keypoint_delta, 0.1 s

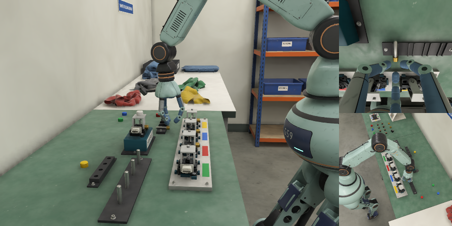R -2 319 1047, 7 100 -1, 59 -3 81, 24, tips 0 -20 147, 17 10 147, -17 10 147. Base. Camera 364, 0 27 96, 100 2 0

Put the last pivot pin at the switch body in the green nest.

R500503500498500496502500504t500500500i500500500m500500500
